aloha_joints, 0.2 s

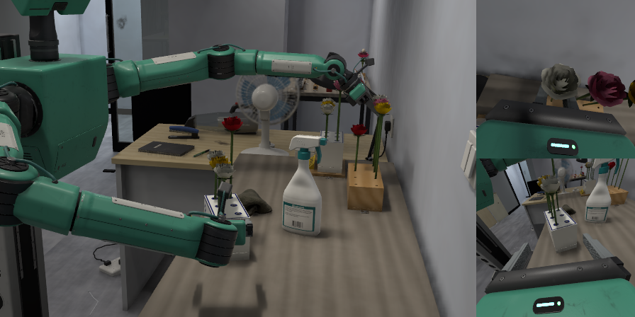R joints 81 53 -100 79 -13 74 -105, 602 -225 137, -24 94 -25, 97 25 2, 110. L joints 101 39 -109 39 -80 42 6, 914 532 251, 73 7 -68, 9 -100 0, 26. Torso joints 584. Base. Camera 930 -1322 630, -24 93 -29, 97 26 1
[1.761, 0.687, -1.903, 0.689, -1.390, 0.726, 0.101, 0.24, 1.421, 0.929, -1.739, 1.376, -0.223, 1.300, -1.840, 1.00, 0.584, 0.000, 0.000, 0.000]

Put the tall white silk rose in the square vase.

[1.761, 0.686, -1.904, 0.689, -1.392, 0.724, 0.103, 0.24, 1.421, 0.928, -1.739, 1.375, -0.222, 1.300, -1.840, 1.00, 0.584, 0.000, 0.000, 0.000]
